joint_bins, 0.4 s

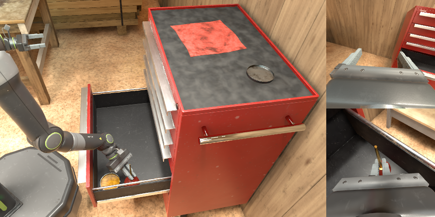R joints 1 12 45 -42 -54 -62, 301 -501 91, 0 -71 -71, -100 0 0, 8. L joints -3 24 80 -56 38 -100, 539 300 377, 84 -53 -7, -53 -85 7, 110. Torso joints 658. Camera -112 -901 1150, 58 36 -73, 56 -83 4

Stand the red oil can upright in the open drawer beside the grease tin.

129 128 127 126 128 129 106 128 128 128 128 128 128 255 128
